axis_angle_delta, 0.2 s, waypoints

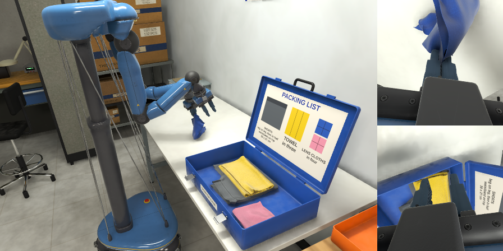R 454 -286 301, 42 1 -91, 91 1 42, 32. L 471 12 173, 23 25 -94, -95 -14 -27, 6. Base. Camera -101 -1467 850, 30 85 -43, 93 -37 -7

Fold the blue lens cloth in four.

right position: 0.0 0.0 0.0
left position: -1.2 -1.5 -2.0; rotation: -0.62 0.47 0.63 3.2; gripper: 0.5
base: 0.0 0.0 0.0
